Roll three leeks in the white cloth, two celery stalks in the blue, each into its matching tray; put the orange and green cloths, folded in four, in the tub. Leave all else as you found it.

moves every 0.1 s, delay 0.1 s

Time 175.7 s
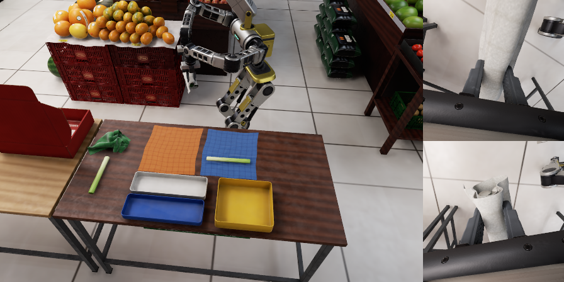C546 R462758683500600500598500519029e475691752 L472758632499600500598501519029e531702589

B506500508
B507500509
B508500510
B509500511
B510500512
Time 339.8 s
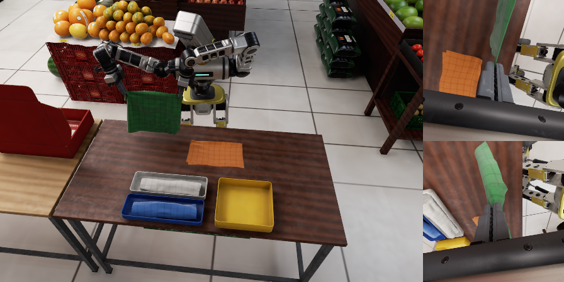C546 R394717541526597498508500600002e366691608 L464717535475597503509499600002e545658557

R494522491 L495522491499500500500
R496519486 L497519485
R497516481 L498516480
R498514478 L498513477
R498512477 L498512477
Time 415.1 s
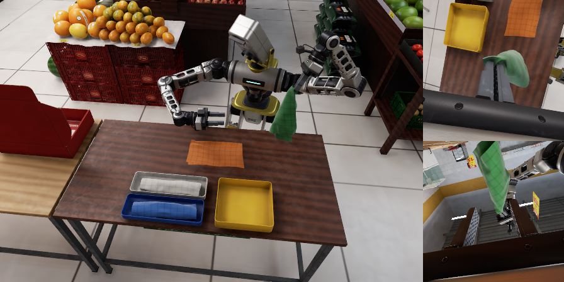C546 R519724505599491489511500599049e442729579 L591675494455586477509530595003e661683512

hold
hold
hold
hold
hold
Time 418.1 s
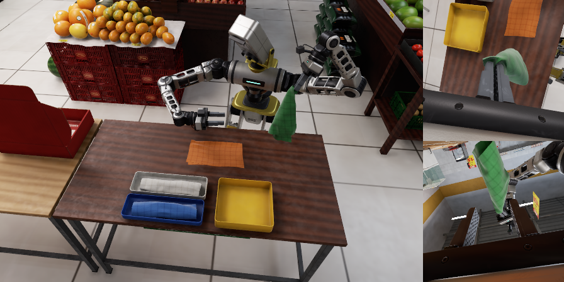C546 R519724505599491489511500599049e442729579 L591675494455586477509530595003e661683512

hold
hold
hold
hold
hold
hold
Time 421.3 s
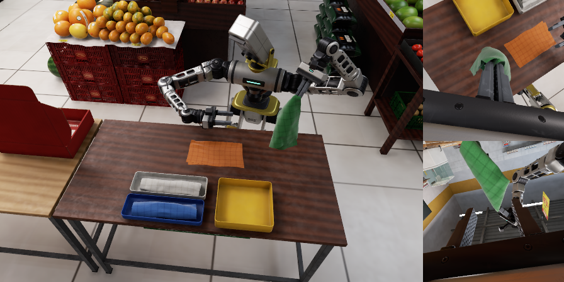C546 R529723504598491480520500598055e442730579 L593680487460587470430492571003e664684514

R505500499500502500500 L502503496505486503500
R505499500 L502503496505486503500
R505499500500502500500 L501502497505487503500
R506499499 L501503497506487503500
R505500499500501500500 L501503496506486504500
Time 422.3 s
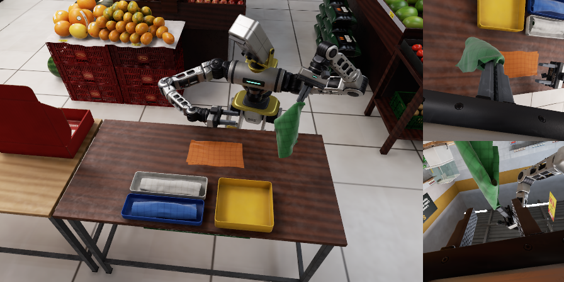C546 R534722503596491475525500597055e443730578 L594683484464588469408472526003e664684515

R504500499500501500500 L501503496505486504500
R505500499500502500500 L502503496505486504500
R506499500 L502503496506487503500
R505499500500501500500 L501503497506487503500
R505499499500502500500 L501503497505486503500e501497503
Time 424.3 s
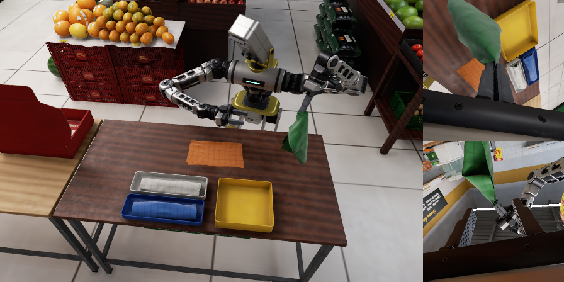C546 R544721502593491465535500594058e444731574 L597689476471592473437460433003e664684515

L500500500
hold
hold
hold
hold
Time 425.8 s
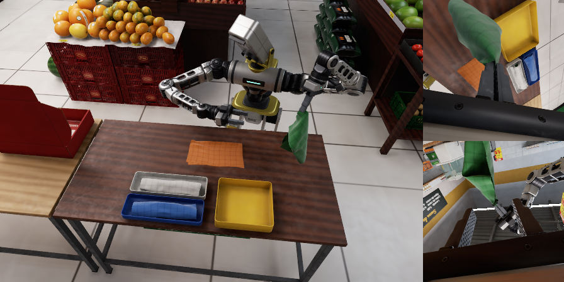C546 R544721502593491465535500594058e444731574 L597689476471592473437461433003e664684514

hold
R507506497501500502500
R515512494501500504497
R521517492501499505500
R524520491502498506496
R526521490503498507500
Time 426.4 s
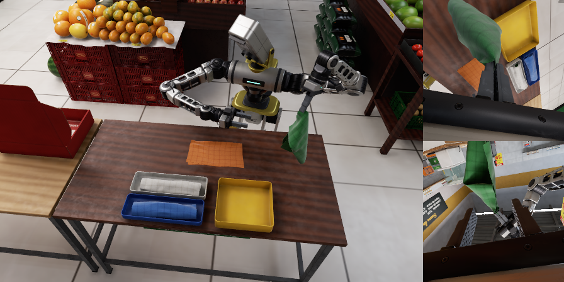C546 R550726500594496465535500594055e446731569 L597689476471592473437461433003e664683514

R526522490503499507497
R526522490502499507500
R525522490502498507496
R525522490502498507500
R525521491502498507500
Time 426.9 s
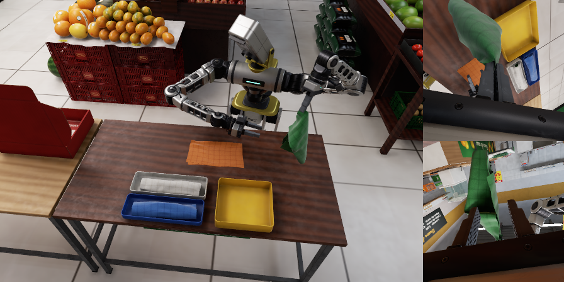C546 R564738494595510469531500595044e455727554 L597689476471592473437461433003e664683514

R523519492502499506500
R520517492502499506496
R515513494502499505500
R511509496
R506505498500500501500
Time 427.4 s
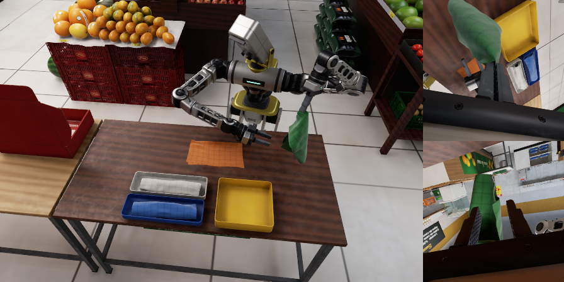C546 R577748490594522473528500596040e466723543 L597689476471592473437461433003e664683514

R502502499500500501500
hold
hold
R504501500
R509503498500499501496
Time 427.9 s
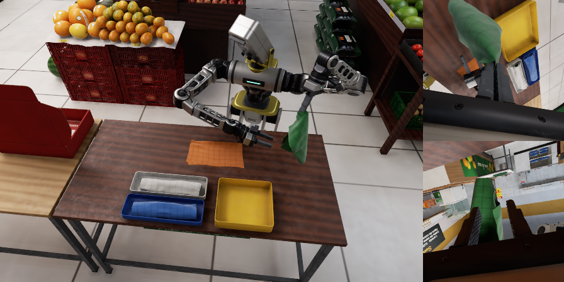C546 R578749489593523472528500596040e467723542 L597689476471592473437461433003e664683514

R514504496501499502500
R517504496501499502500
R518505496501499502500
R518505496501500503495
R516504496
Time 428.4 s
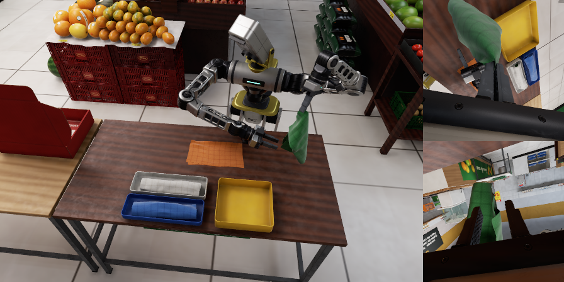C546 R586752487593526475526499596030e475720536 L597689476471592473437461433003e664683514

R514504497500499502500
R510504497
R508502498500500501500
hold
hold
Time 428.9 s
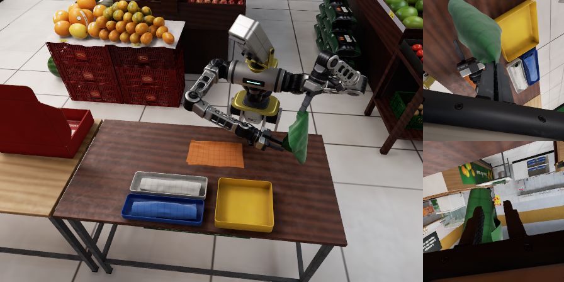C546 R593753486592529475526500597031e480719533 L597689476471592473437461433003e664683514

hold
hold
R500500500500500500484
hold
hold
hold
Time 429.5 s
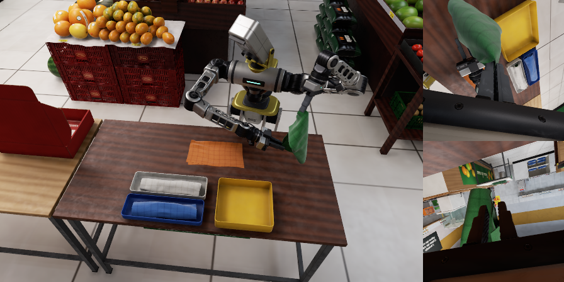C546 R592753486592529475526500597015e480719533 L597689476471592473437461433003e664683514

R500500500500500500485
hold
hold
hold
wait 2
R491497502500499503500e495484501 L501501501499504500500
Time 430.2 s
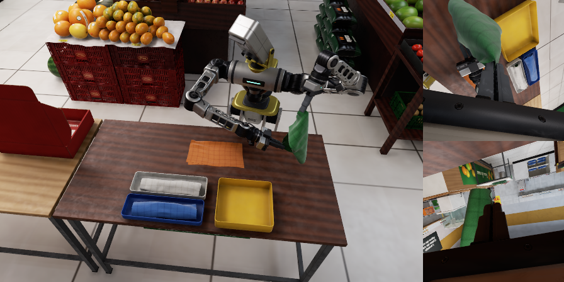C546 R592753486592529475526500597002e480719533 L597689476471592473437461433003e664683514

R482493504500499506500 L503503501498509500500
R474489505500498508500 L504505502497513500500
R470487506500498510500 L504507502496515500500
R468484505500498511500 L504507502496516500500
R469483506500498511500 L504507503496517499500
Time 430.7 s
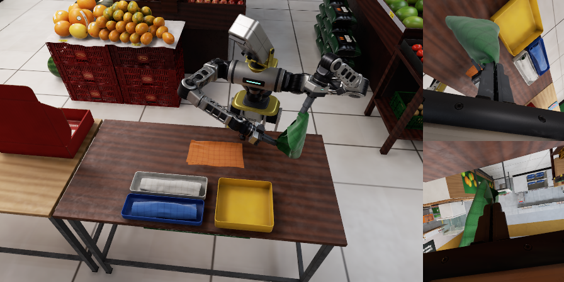C546 R580748488588541477523504597002e475705537 L598691477466591475424458450003e667687515

R471483506500498511500 L503507503496517499500
R473482506500498511500 L501507503496517500500
R474480505499498512500 L501508503496516501500
R475478505499498512500 L501508503495516501500
R475477506498499512500 L501509504494516502500
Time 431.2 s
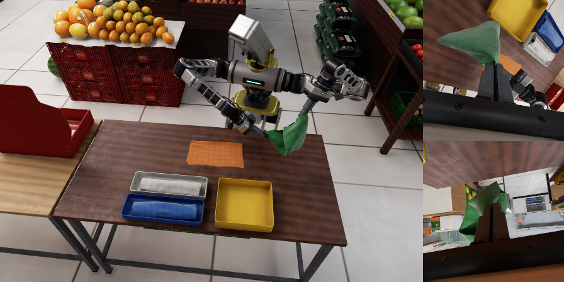C546 R563736491577561480518510598002e471680549 L600696479458589480412455483003e671693517

R475475506498500512500e505467526 L500509504494516503500
R476473506498500512500e507469527 L500510505494516503500e509510508
R477471505498499512500e507473525 L500510505494516502500
R478470505498499512500e507476523 L499509505494516502500
R480470505498500512500e509478522 L499510504495516503500
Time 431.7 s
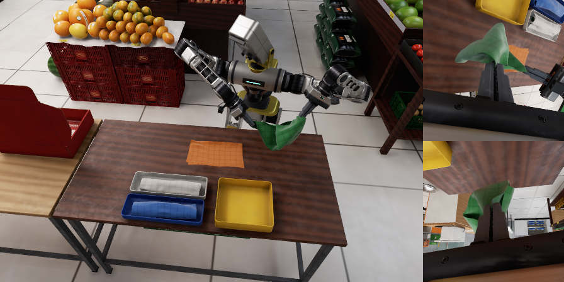C546 R550721495562575477514518597002e474664564 L599701482449584484414451516003e676699520

R483470505498500512500e511480520 L499510504495516503500
R486471505498500512500 L499510504494515503500
R489472503498500511500e509489511 L499509504493515503500
R492473503498500510500e507492508 L498509505493515504500
R494474503497501509500e506493508 L496509504492514505500
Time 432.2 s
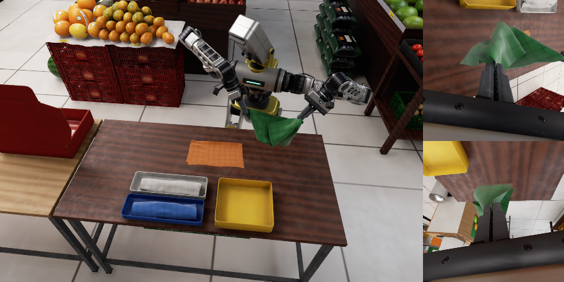C546 R543707497546585474511524597002e478657571 L599706484441580490425450543003e679704523

R496475503496502508500e505494507 L495509504491513507500
R496475503495502508500e505495506 L492508504491512508500
R496475502495503508500e505496505 L490508504491512507500
R497475502496503508500e505496503 L488508504491513507500
R497475502496502507500e506496502 L486508505491513507500
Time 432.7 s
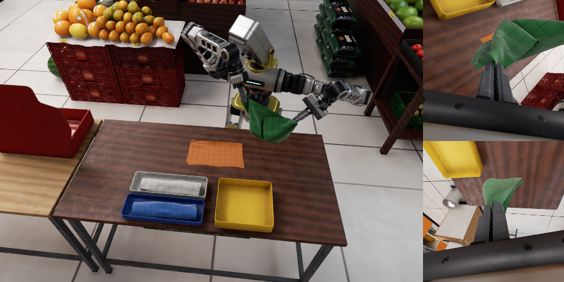C546 R540692498531589465511533594002e481653575 L595711486430571494445451567003e682709527

R498476502496502507500e509494504 L485508505492512508500
R498477502496503507500e510495503 L484508505492512507500
R499479502496502507500e508496500 L485507504492511506500
R499482501497502506500e508497500 L486506503493510506500
R499486500497502505500e507497500 L488505503494508505500
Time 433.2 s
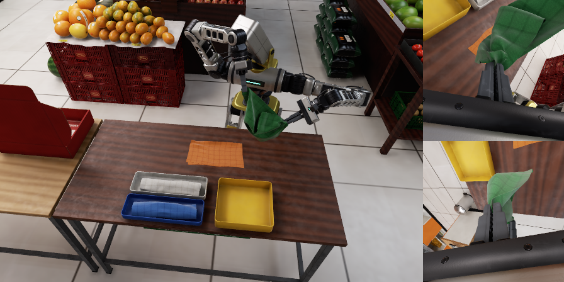C546 R539680499517589458509541591002e485651576 L586715488420560500468457585003e683711528

R500490500498501504500e504499499 L492503502496506503500
R500495501 L496502501498503502500
L499501500
R500500500
hold
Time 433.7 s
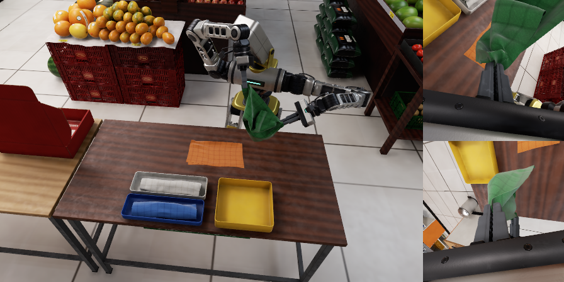C546 R539676500513589456509543590002e487650576 L583716489418557503476461589003e682711527

hold
hold
hold
L501501501498502502517
L503503502495504504531
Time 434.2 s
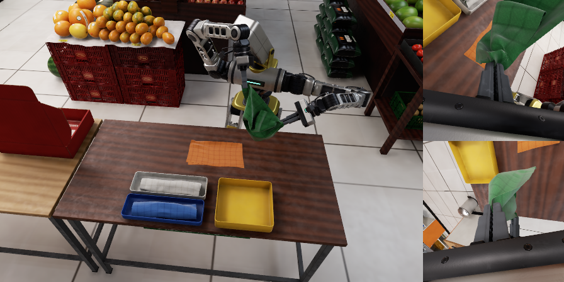C546 R539676500513589456509543590002e487650576 L583716489418557503477461589003e682711527

L506505502493505507500
L509506502492505511505
L511506503492504514500
L512506503492504514505
L514506502492503514500
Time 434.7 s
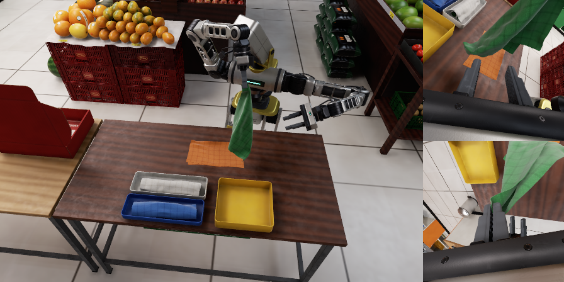C546 R539676500513589456509543590002e487650576 L588719490409541504491471595044e687716536

L516506502492503515505
L518507503492504515500
L519507502492504515506
L521507502491503515500
L522507502491503515503
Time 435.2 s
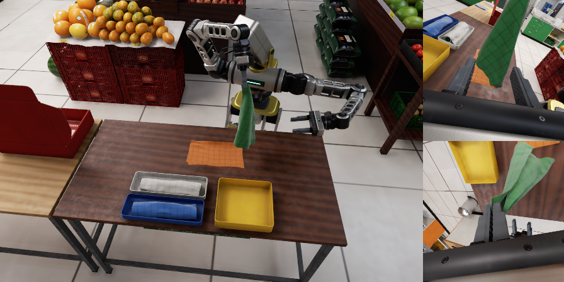C546 R539676500513589456509543590002e487650576 L598723492401511506504487599055e690721550

L522506502492503513500
L520505502493503511500
L516505502495502509500e499507502
L512504501497502507500
L506502500498501503500
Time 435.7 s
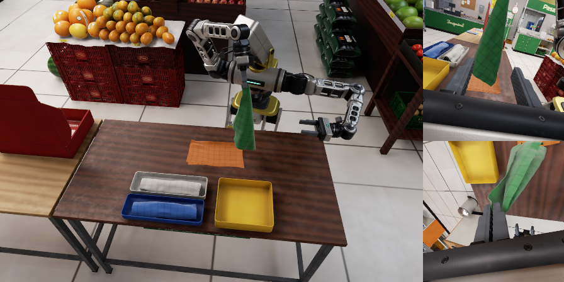C546 R539676500513589456509543590002e487650576 L608726493401493509510499600058e691723554

L501500500499500500503
L500500501500500500500
L500500500
hold
hold
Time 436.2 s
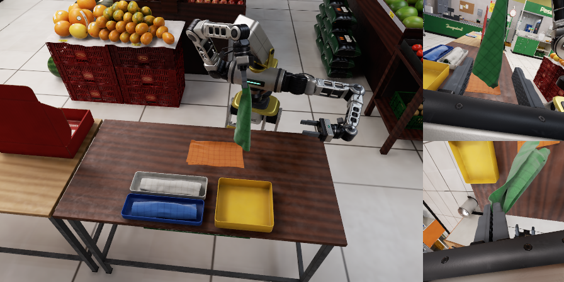C546 R539676500513589456509543590002e487650576 L609726493401491510510500599061e690724554

hold
hold
hold
hold
hold
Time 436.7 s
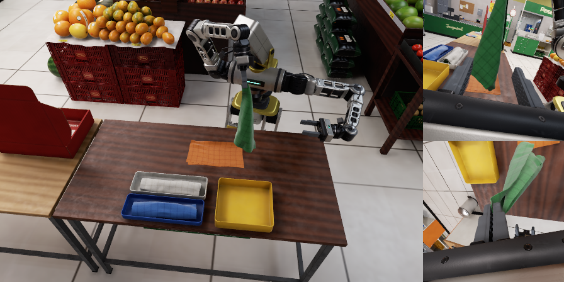C546 R539676500513589456509543590002e487650576 L609726493401491510510500599061e690724554

hold
hold
hold
hold
hold
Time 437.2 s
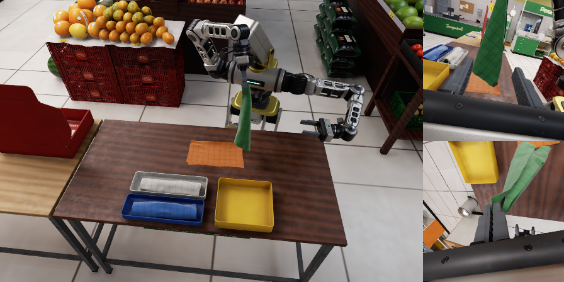C546 R539676500513589456509543590002e487650576 L609726493401491510510500599061e690724554

hold
hold
hold
hold
hold
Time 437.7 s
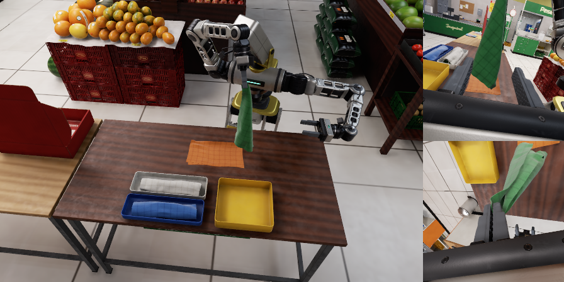C546 R539676500513589456509543590002e487650576 L609726493401491510510500599061e690724554

hold
hold
hold
hold
hold
